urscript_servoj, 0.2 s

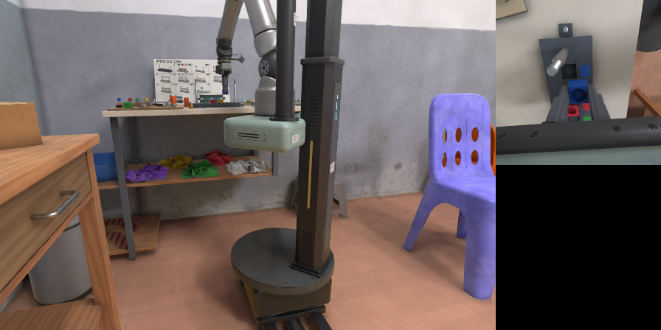R joints 18 19 -16 109 7 53 -85, 440 -240 886, 0 1 -100, -74 68 0, 26. Torso joints 402. Base. Camera -423 909 876, 52 -81 -26, -84 -54 -1
servoj([0.3139, 0.3402, -0.2743, 1.8995, 0.1238, 0.9168, -1.4762])
rq_move(194)
set_torso([0.402])
set_base([0.000, 0.000, 0.0000])

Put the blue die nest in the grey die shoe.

servoj([0.3504, 0.3916, -0.2746, 1.8864, 0.1445, 0.8808, -1.5081])
rq_move(255)
set_base([0.000, 0.000, 0.0001])
